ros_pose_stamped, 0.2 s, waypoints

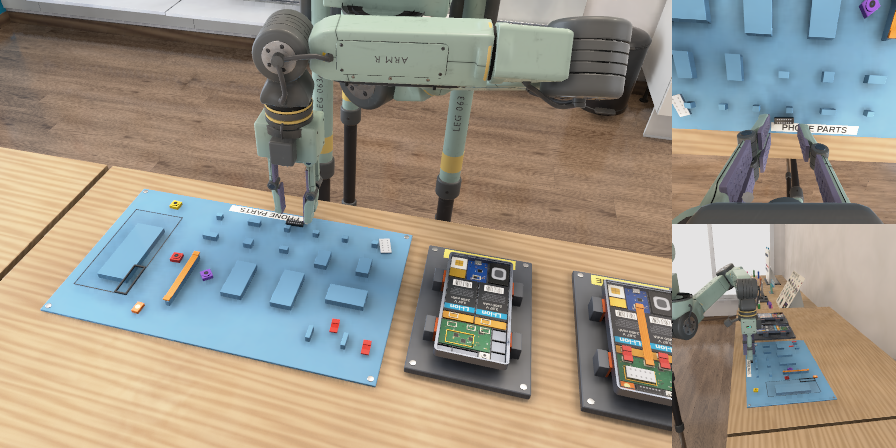R 487 -72 901, 0 0 -100, 5 -100 0, 35. Camera 1108 159 1433, -73 -20 -66, -26 97 0
pose: {position: {x: 0.4868, y: -0.0716, z: 0.9013}, orientation: {x: -1.000, y: -0.023, z: 0.001, w: 0.000}}
gripper: {position: 0.0347}

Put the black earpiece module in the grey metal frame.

pose: {position: {x: 0.4872, y: -0.0716, z: 0.8943}, orientation: {x: -1.000, y: -0.023, z: 0.001, w: 0.000}}
